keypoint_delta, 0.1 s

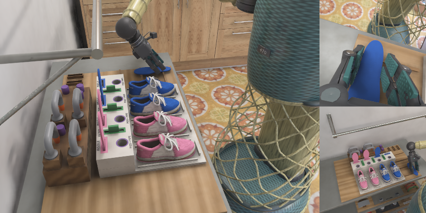R -10 679 1143, 57 82 8, 16 -1 -99, 44. Base. Camera 721, 0 63 78, 100 0 0

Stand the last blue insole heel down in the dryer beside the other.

R500487499500501496498501505 B500500500
